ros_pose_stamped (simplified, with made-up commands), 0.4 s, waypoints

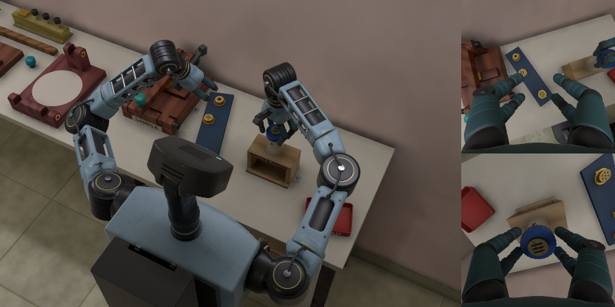R 526 -1 189, 0 0 -100, 30 95 0, 49, tips 18 -33 131, 19 33 131, -19 33 131, -19 -33 131. L 509 225 283, 49 -17 -86, -32 -95 0, 44, tips 19 30 131, 19 -30 131, -19 -30 131, -19 30 131. Base. Camera -400 -366 1399, 53 29 -80, 47 -88 -1
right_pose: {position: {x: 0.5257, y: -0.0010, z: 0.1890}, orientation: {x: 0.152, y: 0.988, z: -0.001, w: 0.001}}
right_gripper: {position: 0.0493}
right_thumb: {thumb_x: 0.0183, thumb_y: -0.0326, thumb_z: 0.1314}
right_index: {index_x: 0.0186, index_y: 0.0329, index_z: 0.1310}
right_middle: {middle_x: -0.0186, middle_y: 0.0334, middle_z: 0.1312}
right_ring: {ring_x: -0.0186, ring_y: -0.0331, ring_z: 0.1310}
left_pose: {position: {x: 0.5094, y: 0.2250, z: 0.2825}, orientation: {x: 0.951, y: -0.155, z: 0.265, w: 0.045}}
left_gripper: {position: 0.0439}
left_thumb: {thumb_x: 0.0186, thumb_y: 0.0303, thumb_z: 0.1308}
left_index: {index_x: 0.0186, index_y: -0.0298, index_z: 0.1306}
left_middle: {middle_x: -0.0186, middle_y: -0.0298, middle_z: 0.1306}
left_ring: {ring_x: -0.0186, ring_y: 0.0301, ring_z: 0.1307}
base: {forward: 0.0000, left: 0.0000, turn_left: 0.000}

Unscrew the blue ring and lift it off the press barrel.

right_pose: {position: {x: 0.5258, y: -0.0007, z: 0.1894}, orientation: {x: -0.057, y: 0.998, z: -0.002, w: 0.000}}
right_gripper: {position: 0.0363}
right_thumb: {thumb_x: 0.0183, thumb_y: -0.0259, thumb_z: 0.1314}
right_index: {index_x: 0.0186, index_y: 0.0263, index_z: 0.1310}
right_middle: {middle_x: -0.0186, middle_y: 0.0268, middle_z: 0.1312}
right_ring: {ring_x: -0.0186, ring_y: -0.0295, ring_z: 0.1311}
left_pose: {position: {x: 0.5092, y: 0.2250, z: 0.2826}, orientation: {x: 0.951, y: -0.155, z: 0.265, w: 0.045}}
left_gripper: {position: 0.0444}
left_thumb: {thumb_x: 0.0186, thumb_y: 0.0305, thumb_z: 0.1306}
left_index: {index_x: 0.0186, index_y: -0.0302, index_z: 0.1307}
left_middle: {middle_x: -0.0186, middle_y: -0.0302, middle_z: 0.1307}
left_ring: {ring_x: -0.0186, ring_y: 0.0302, ring_z: 0.1307}
